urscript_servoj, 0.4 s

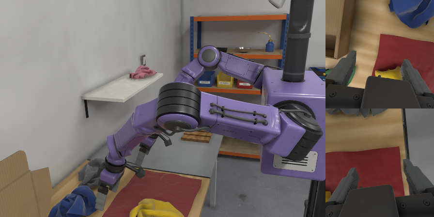R joints 115 6 23 84 104 28 -127, 621 -147 113, 37 1 -93, 2 -100 0, 91. L joints 115 28 36 88 -66 -47 65, 612 211 152, 30 1 -95, 2 -100 0, 91. Torso joints 835. Base. Camera 183 918 732, 28 -90 -32, -96 -29 -3
servoj([2.0117, 0.1124, 0.3947, 1.4689, 1.8234, 0.4927, -2.2170]) # right
rq_move(8) # right
servoj([2.0109, 0.4840, 0.6284, 1.5436, -1.1491, -0.8236, 1.1416]) # left
rq_move(9) # left
set_torso([0.835])
set_base([0.000, 0.000, 0.0000])

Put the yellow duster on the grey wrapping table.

servoj([2.0176, 0.1126, 0.3929, 1.4760, 1.8216, 0.4904, -2.2115]) # right
servoj([2.1218, 0.4871, 0.5944, 1.7540, -1.1103, -0.8664, 1.2513]) # left
set_base([0.000, 0.000, 0.0002])
